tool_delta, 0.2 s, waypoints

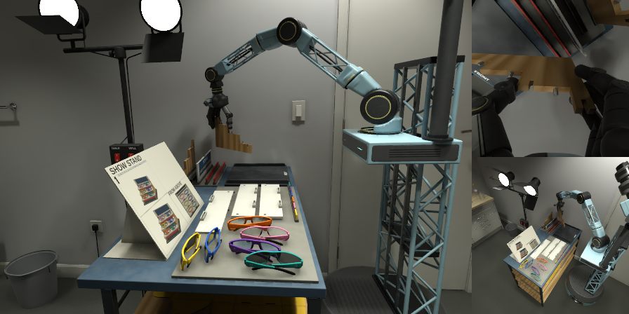R -84 181 1666, 10 99 9, -66 -1 75, 109, tips 0 -66 175, 30 48 178, 0 67 177, -30 48 178. Base. Camera 452, -1 22 98, 100 3 0

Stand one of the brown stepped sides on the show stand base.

R462475528497501468485t500507500i500500500m500487501 B500500500
